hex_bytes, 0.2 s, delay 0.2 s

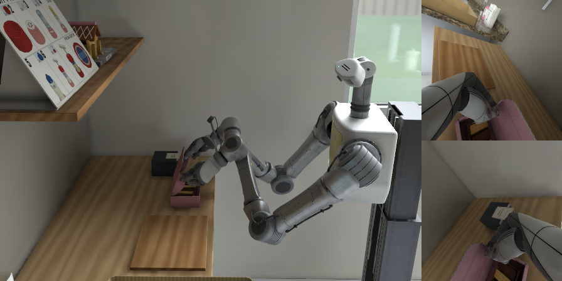R -114 817 1841, -71 50 -50, -36 36 86, 0, tips 17 42 135, 18 60 135, 7 48 68, -11 46 60. L -108 818 1651, -76 48 44, 30 -34 89, 0, tips 17 -42 135, 18 -60 136, 7 -48 68, -12 -47 60. Base. Camera 1784, 0 37 93, 100 1 0

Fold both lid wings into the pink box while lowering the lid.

76880C7F17C285F7E3FFF7F67F18018008008008017FF80D8008008007558007EB7BA8EF871FFF7FE80E8097F97F380780080180D800800800800800800
